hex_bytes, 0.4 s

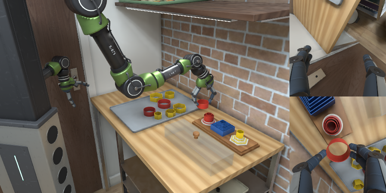R 283 570 1113, -1 100 0, -99 -1 -14, 54, tips 0 -36 145, 12 36 147, -12 36 147. L -416 582 1289, 38 80 46, -42 60 -68, 126, tips 0 75 145, 12 -74 147, -12 -74 147. Base. Camera 682, -2 43 90, 100 4 0

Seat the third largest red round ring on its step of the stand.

9BF77B86B7FC7ED8BEAF8800800800800800800800800800800800800800800800000800800800800800800800800800800800800
